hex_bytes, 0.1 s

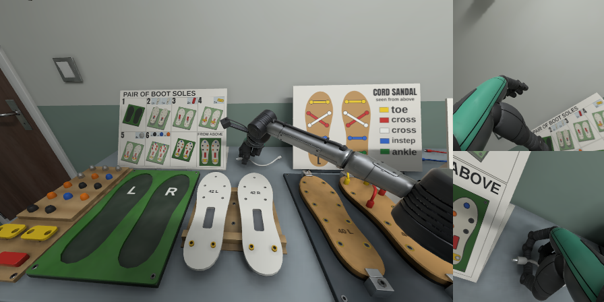R 60 317 501, -19 98 3, 19 0 98, 0, tips 18 37 106, 25 51 107, 7 45 63, -10 42 57, -22 41 51. L -208 -130 259, 6 66 75, -5 76 -65, 96, tips 15 12 123, 21 -106 124, 4 -106 125, -13 -107 122, -28 -104 102. Base. Head 5 10. Camera 324, -1 47 88, 100 3 0

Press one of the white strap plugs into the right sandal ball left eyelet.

8007FB81D800800800FF2800800800800800800800800800800800800800800800800800800800800800000800800800800800800800800800800800800800800800800800800800800
